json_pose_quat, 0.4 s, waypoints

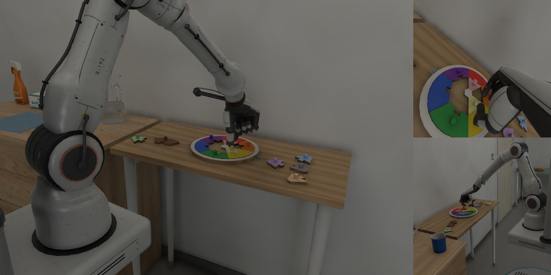R 682 -63 47, 4 0 -100, 99 16 3, 10, tips 24 44 155, 25 89 157, 9 62 105, -14 58 92, -30 56 84. Base. Camera -297 -545 469, 80 49 -35, 53 -85 2
{"arm": {"position": [0.682, -0.063, 0.047], "rotation": [0.015, 0.648, 0.761, 0.010], "gripper": 0.010, "thumb": [0.024, 0.044, 0.155], "index": [0.025, 0.089, 0.157], "middle": [0.009, 0.062, 0.105], "ring": [-0.014, 0.058, 0.092], "little": [-0.030, 0.056, 0.084]}, "base": [0.000, 0.000, 0.000]}

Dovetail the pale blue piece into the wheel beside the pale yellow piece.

{"arm": {"position": [0.739, -0.204, 0.055], "rotation": [0.005, 0.787, 0.617, 0.001], "ring": [-0.014, 0.058, 0.094]}}
